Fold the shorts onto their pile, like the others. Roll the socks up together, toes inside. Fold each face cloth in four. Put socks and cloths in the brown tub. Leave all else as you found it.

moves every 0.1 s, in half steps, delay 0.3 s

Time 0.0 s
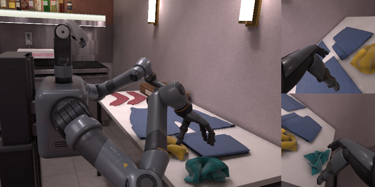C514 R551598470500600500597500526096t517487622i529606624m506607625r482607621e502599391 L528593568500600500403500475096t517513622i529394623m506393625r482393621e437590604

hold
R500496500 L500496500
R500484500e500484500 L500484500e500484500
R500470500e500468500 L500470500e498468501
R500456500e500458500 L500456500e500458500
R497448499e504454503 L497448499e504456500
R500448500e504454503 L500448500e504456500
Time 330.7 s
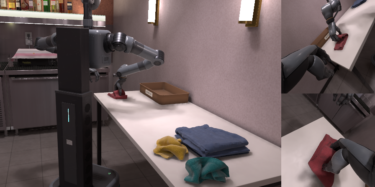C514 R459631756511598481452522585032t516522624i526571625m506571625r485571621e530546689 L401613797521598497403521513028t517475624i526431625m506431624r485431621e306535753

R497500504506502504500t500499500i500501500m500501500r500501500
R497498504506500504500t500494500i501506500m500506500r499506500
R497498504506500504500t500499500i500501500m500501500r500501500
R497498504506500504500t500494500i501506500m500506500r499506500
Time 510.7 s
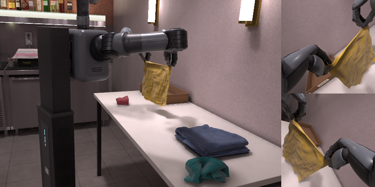C514 R544550641511598518550479584000t517546620i524553623m506558625r487552621e535508520 L509550685519598506408520468001t514460622i524442624m506441625r487447621e407563687

L500500500
hold
hold
hold
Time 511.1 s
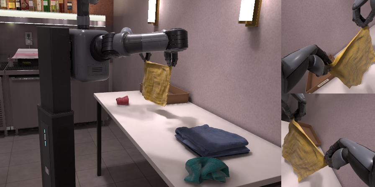C514 R545550641511598518550479584000t517546620i524553623m506558625r487552621e535508520 L510550685519598506407520468001t514460622i524442624m506441625r487447621e407563687

B500500500
hold
hold
hold
hold
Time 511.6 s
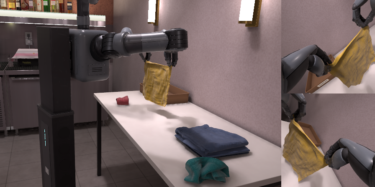C514 R545550641511598518550479584000t517546620i524553623m506558625r487552621e535508520 L510550685519598506407520468001t514460622i524442624m506441625r487447621e407563687

hold
R529504526500502500500 L529504526502498499500
R557510552502504499500 L556510550501496497500
R569518562502504499500 L568518560501496497500
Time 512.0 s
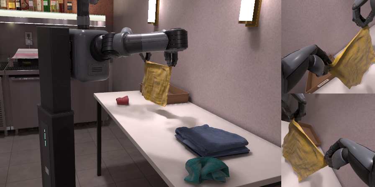C514 R545550641511598518550479584000t517546620i524553623m506558625r487552621e535508520 L510550685519598506407520468001t514460622i524442624m506441625r487447621e407563687

R567522558502504499500 L566522556501496497500
R558522549503504496500 L556522550501496497500
R549522540503504496500e507516546 L548522541503496496500
R543526537503504496500 L543526537502496495500
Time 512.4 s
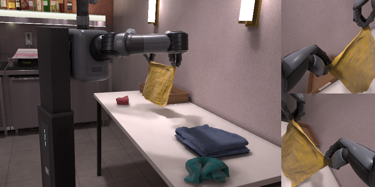C514 R554552649511598519552478583000t517546620i524553623m506558625r487552621e538512529 L519552693520598507408521466001t514460622i524442624m506441625r487447621e412561688

R542530535504506498500 L542530535502496495500
R540540531502506499500 L539540534501494497500
R537544529502506499500 L538546530502494499500
R530544523503506496500 L530546523502494499500
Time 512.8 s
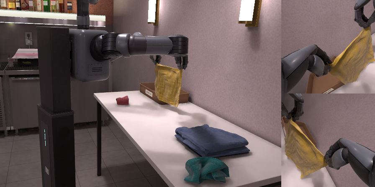C514 R565556658513597519554477581000t517546620i524553623m506558625r487552621e540516539 L529556702521597509410523464001t514460622i524442624m506441625r487447621e418559687

R522542516 L519542515501496497500
R510534506502504499500 L508536507503496496500
R499526498502504499500 L499530498
R492522493 L490522494501498497500
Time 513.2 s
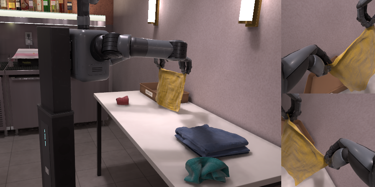C514 R574566666515597520557475578000t516546620i524553623m506558625r487552621e540522547 L539566709522597510411524460001t514460622i524442624m506441625r487447621e423559685

R487522488502502499500 L486520489
R484518486e500508487 L483518488502498499500
R481520485502502499500e500508487 L482520487502498499500m500508497
R481520485e499510485 L481520485
